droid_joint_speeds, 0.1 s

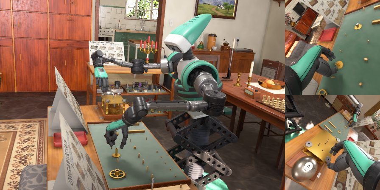R joints 92 28 -59 67 104 -95 -68, 589 -92 140, -1 0 -100, -30 95 0, 33, tips 15 23 124, 24 71 125, 6 71 125, -10 41 66, -21 39 60. L joints 34 83 -17 81 110 -63 -49, 528 505 63, 0 0 -100, -81 58 0, 30, tips 15 -24 124, 24 -69 125, 6 -69 125, -10 -40 66, -22 -39 60. Torso joints 134. Base. Camera 603 1579 595, -15 -95 -27, -99 13 8

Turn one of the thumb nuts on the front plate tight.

[-0.04, 0.02, 0.00, 0.02, -0.01, 0.03, -0.02, 0.66, 0.000, 0.000, 0.000, 0.000, 0.000, 0.000, 0.000, 0.000, 0.000, 0.000, 0.000, 0.000, 0.000, 0.000, 0.000, 0.00, 0.00, 0.00, 0.00, 0.00, 0.00, 0.00, 0.69, 0.000, 0.000, 0.000, 0.000, 0.000, 0.000, 0.000, 0.000, 0.000, 0.000, 0.000, 0.000, 0.000, 0.000, 0.000, 0.000, 0.000, 0.000, 0.00]
